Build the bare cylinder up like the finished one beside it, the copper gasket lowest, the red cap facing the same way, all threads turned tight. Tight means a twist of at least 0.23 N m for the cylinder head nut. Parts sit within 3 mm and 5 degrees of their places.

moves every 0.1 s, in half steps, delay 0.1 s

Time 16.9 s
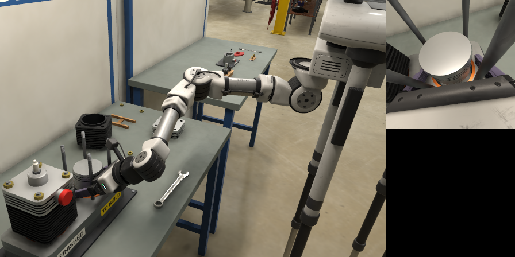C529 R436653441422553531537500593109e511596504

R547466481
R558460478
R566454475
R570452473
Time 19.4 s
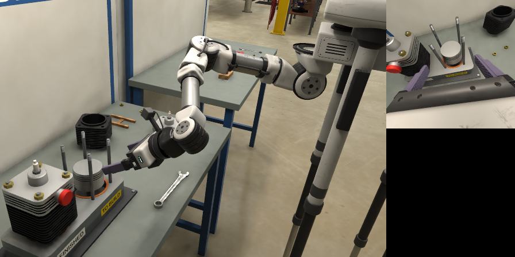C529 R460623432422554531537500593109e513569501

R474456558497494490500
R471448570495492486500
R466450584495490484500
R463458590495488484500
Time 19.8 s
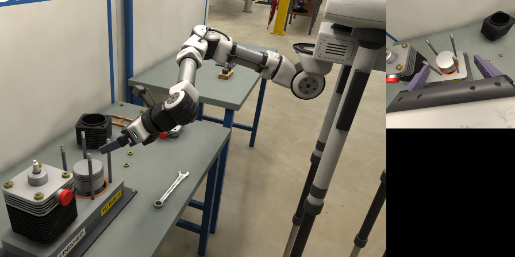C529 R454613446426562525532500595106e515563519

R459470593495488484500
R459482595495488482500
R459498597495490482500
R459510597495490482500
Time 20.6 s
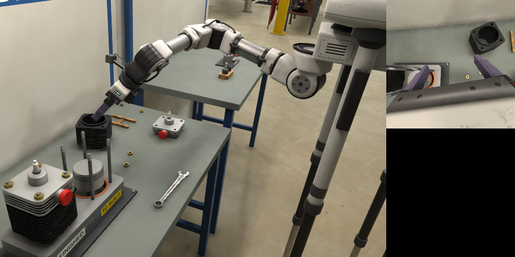C529 R438615483440579511517500599106e525565549

R464550588497490484500
R463550590499490484500
R463550592499490486500
R465550590499490486500
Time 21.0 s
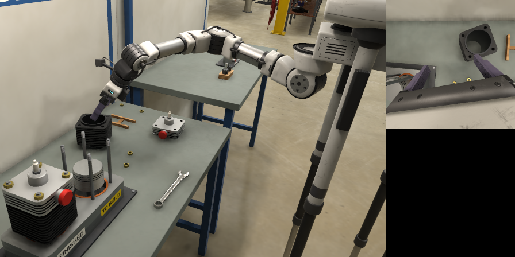C529 R431625502449586505510500600106e529572558

R466548586499490484500
R468544582499490486500
R473538570501492488500
R478532557501494490500
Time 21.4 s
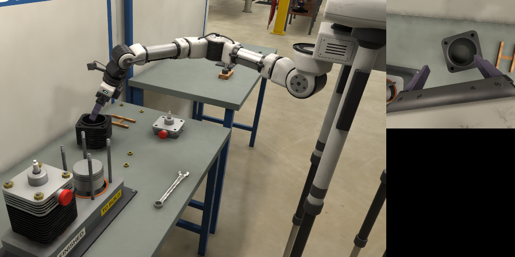C529 R423636522459591501502500600106e529581560

R483520537500496494500
R490514523500498496500
R497506512
hold
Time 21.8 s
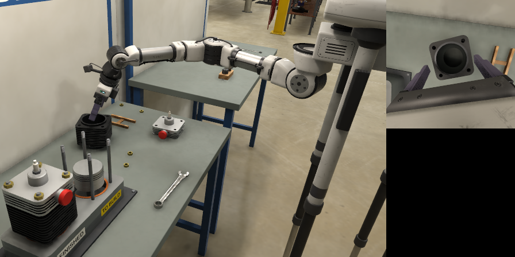C529 R421640527463593500500500600106e528583558

hold
hold
R486510499
R476522496
R480530497
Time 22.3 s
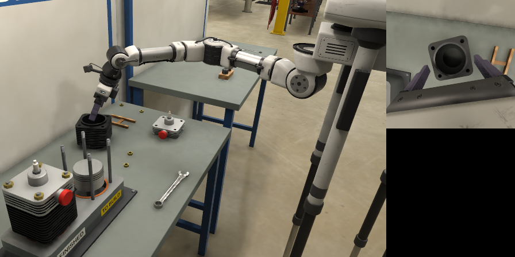C529 R419641527463593500500500600106e526585556

R490528499502498500500
R496522500
R500516498
hold
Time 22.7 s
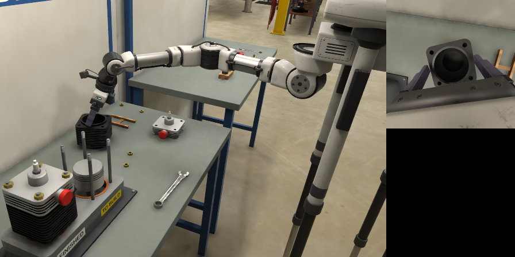C529 R417646527463593500499499600106e525587554

R500502500
hold
R500500500
hold
hold
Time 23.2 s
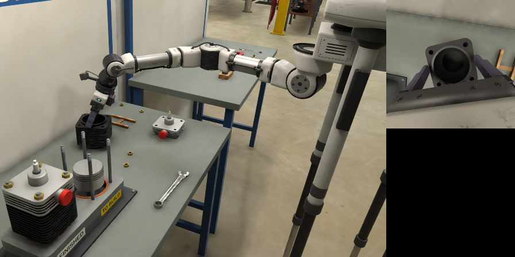C529 R418647527463593500499499600106e525587555

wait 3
R500500500500500500460
R500500500500500500460
R500500500500500500460
hold
R500500500500500500460
R500500500500500500490
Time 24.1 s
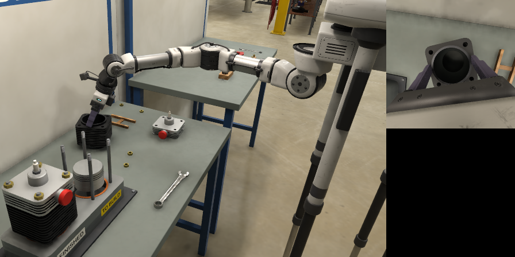C529 R418647527463593500499499600094e525587555

R500500500500500500490
R500500500500500500490
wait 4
R502478496500502500500
R505454486
R507426462500506502500
R514408439500508502500
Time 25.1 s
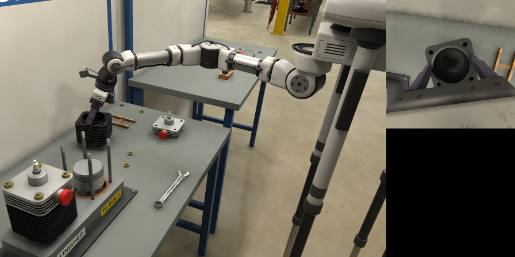C529 R418640524463593501501499600094e525583554

R517406425500510502500
R518412423500510502500
R516416421500510500500
R518414423500510500500
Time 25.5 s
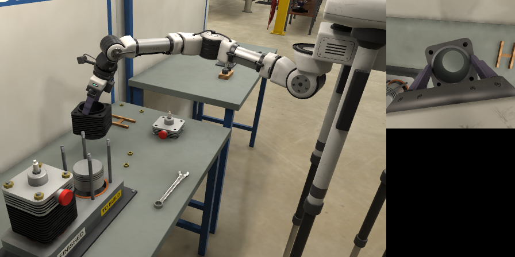C529 R421625510463593504508499600094e524575551

R518414423500510502500
R518416423500510502500
R516416423500510502500
R518416421500512502500
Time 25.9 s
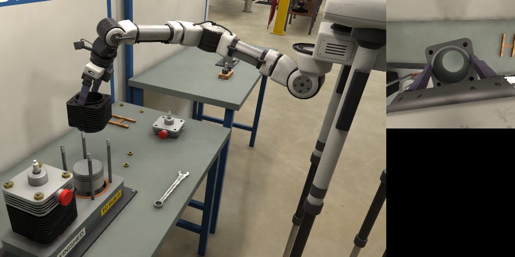C529 R425607492464593507516499599094e520564539

R518418421500512502500
R520420419500510500500
R520426415500510500500
R521434409500512502500
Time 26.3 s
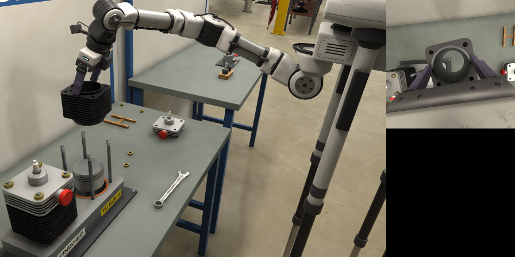C529 R429591475465593510524499597094e519556524

R521448403500512502500
R523464399500512502500
R524488397500510500500
R521508403500510502500
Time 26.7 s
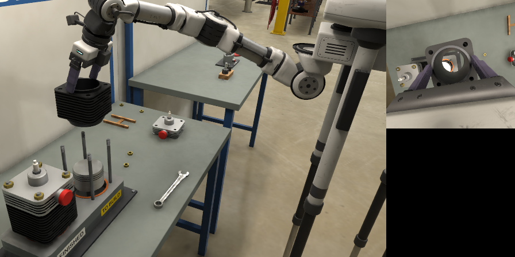C529 R433585454465593513533499594094e518553506

R518520421500508500500
R514522441500506500500
R510520467
R507516484
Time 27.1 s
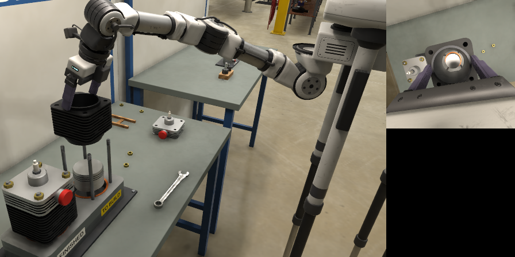C529 R436590442466593514537499593094e517555497

R502506498
hold
hold
hold
hold
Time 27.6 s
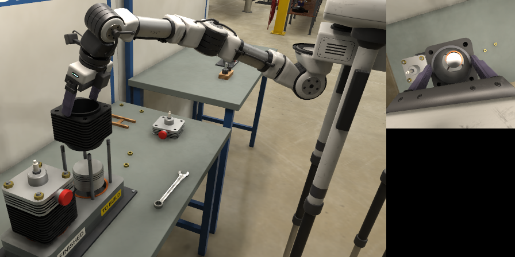C529 R436592441466593514537499593094e517556496

hold
R504492500
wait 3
R502496500
R504500500
R504504500
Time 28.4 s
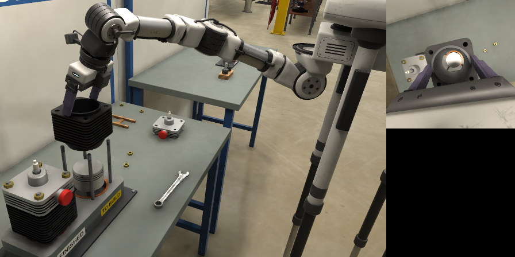C529 R436592441466593514537499593094e517556497

R502504500
R502506500
R502506500
R502506500
